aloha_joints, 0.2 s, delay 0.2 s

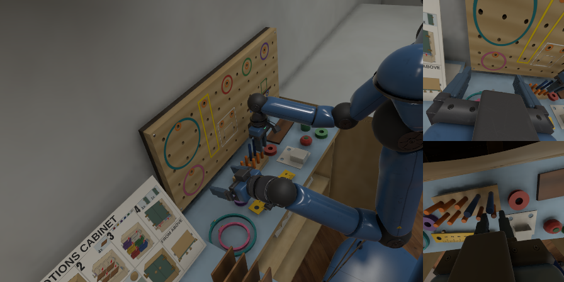R joints -18 31 74 0 -105 17, 589 -55 95, 0 0 -100, 1 -100 0, 25. L joints 27 -12 136 35 -63 -30, 507 304 276, 93 -10 -35, -10 -99 0, 94. Torso joints 664. Base. Camera 37 819 1016, 53 -56 -64, -80 -57 -17
[0.466, -0.208, 2.376, 0.608, -1.094, -0.526, 1.00, -0.306, 0.536, 1.286, 0.002, -1.824, 0.299, 0.26, 0.664, 0.000, 0.000, 0.000]

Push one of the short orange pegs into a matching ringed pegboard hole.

[0.466, -0.209, 2.376, 0.608, -1.094, -0.526, 1.00, -0.306, 0.524, 1.220, 0.002, -1.744, 0.300, 0.26, 0.664, 0.000, 0.000, 0.000]
